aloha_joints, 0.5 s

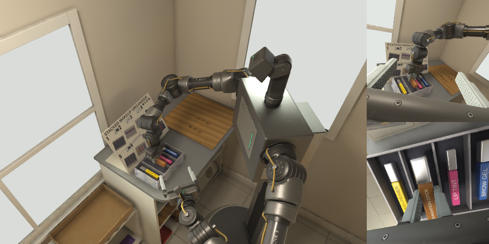R joints 72 26 -99 83 -71 -14 5, 523 -215 112, 0 0 -100, -64 -77 0, 23. L joints 39 59 -51 128 -20 14 -111, 436 116 425, 19 -98 -7, -98 -19 8, 110. Torso joints 903. Base. Camera 479 778 1381, -8 -71 -70, -99 11 0
[0.679, 1.026, -0.898, 2.232, -0.346, 0.242, -1.929, 1.00, 1.261, 0.462, -1.730, 1.452, -1.238, -0.237, 0.096, 0.21, 0.903, 0.000, 0.000, 0.000]

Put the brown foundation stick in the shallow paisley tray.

[0.678, 1.028, -0.898, 2.231, -0.345, 0.244, -1.930, 1.00, 1.260, 0.444, -1.726, 1.427, -1.243, -0.233, 0.107, 0.11, 0.903, 0.000, 0.000, 0.000]
